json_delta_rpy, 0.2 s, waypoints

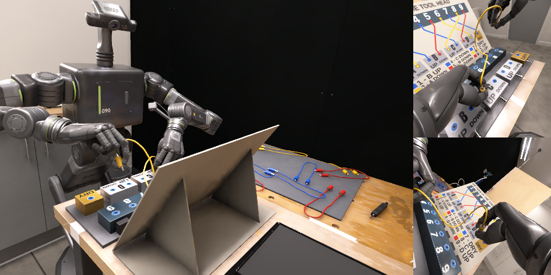R 502 -237 1033, 60 30 -74, 49 59 64, 6, tips 16 33 125, 23 52 125, 7 57 127, -10 40 65, -21 39 59. L 414 -56 927, -17 -42 -89, -86 50 -7, 4, tips 16 -38 123, 24 -55 124, 6 -59 124, -10 -43 56, -22 -42 51. Base. Camera 996 -536 1292, -59 74 -32, 76 64 8

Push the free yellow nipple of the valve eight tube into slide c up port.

{"right": {"position": {"x": 0.0, "y": 0.0, "z": 0.5}, "grip": 0.00, "thumb": {"thumb_x": -0.9, "thumb_y": 4.9, "thumb_z": -1.1}, "index": {"index_x": -0.1, "index_y": 0.0, "index_z": -0.1}, "middle": {"middle_x": -0.3, "middle_y": -4.0, "middle_z": -1.6}, "ring": {"ring_x": 0.0, "ring_y": 0.0, "ring_z": 0.1}, "little": {"little_x": 0.2, "little_y": 0.0, "little_z": 0.1}}, "left": {"position": {"x": 1.4, "y": -2.8, "z": -5.9}, "rotation": {"roll": 4.5, "pitch": 4.9, "yaw": 0.2}, "grip": 0.00, "thumb": {"thumb_x": -2.3, "thumb_y": -20.5, "thumb_z": -8.8}, "index": {"index_x": -2.1, "index_y": 8.6, "index_z": -3.6}, "middle": {"middle_x": -1.2, "middle_y": 13.9, "middle_z": -6.2}, "ring": {"ring_x": -0.1, "ring_y": -0.1, "ring_z": -0.3}, "little": {"little_x": 0.4, "little_y": 0.0, "little_z": 0.1}}}
